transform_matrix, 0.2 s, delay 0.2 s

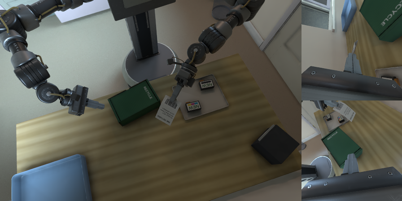R 606 -348 163, 25 67 -70, 94 -35 0, 0. L 678 -48 158, 59 -71 -38, -24 29 -93, 0. Base. Camera 945 -166 872, -38 4 -92, 31 95 -9
right matrix: 0.246 0.937 0.246 0.606 0.659 -0.348 0.667 -0.348 0.711 -0.002 -0.703 0.163; gripper: 0.000
left matrix: -0.769 -0.238 0.594 0.678 -0.640 0.294 -0.710 -0.048 -0.005 -0.926 -0.378 0.158; gripper: 0.000
base: 0.000 0.000 0.000

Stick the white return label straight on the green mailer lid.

right matrix: 0.246 0.937 0.246 0.604 0.659 -0.348 0.667 -0.336 0.711 -0.002 -0.703 0.149
left matrix: -0.929 -0.139 0.344 0.619 -0.371 0.351 -0.860 -0.127 -0.001 -0.926 -0.378 0.155
